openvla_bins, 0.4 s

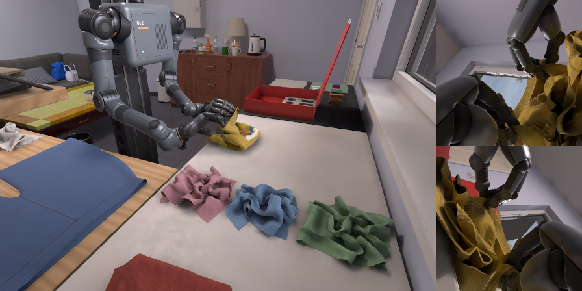R 17 -63 902, 94 27 -23, 31 -93 18, 0, tips 17 45 120, 25 60 124, 6 62 125, -13 54 121. L 51 -130 1016, 88 33 -34, 22 37 90, 0, tips 16 -48 120, 25 -60 125, 6 -59 124, -13 -54 121. Base. Camera 1199, 0 -88 -47

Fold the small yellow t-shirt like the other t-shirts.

127 129 130 126 131 124 0 128 128 128 128 128 128 128 128 128 128 128 128 126 132 131 126 130 125 0 128 128 128 128 128 128 128 128 128 128 128 128 128 128 128
